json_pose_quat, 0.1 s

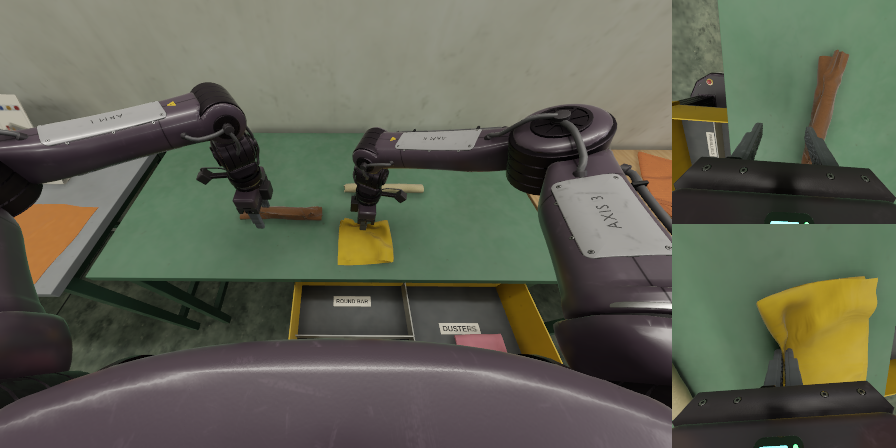R 521 -87 895, -8 1 -100, -99 9 8, 3. L 488 199 1002, 0 0 -100, 100 -2 0, 60. Base. Head 0 56. Camera 128 1 1492, 55 0 -83, 0 -100 0
{"right": {"position": [0.521, -0.087, 0.895], "rotation": [0.028, 0.674, -0.737, -0.031], "gripper": 0.003}, "left": {"position": [0.488, 0.199, 1.002], "rotation": [0.003, -0.714, -0.700, 0.000], "gripper": 0.060}, "base": [0.000, 0.000, 0.000], "head": [-0.002, 0.978]}

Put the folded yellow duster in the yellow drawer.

{"right": {"position": [0.520, -0.087, 0.897], "rotation": [0.027, 0.674, -0.737, -0.032], "gripper": 0.000}}
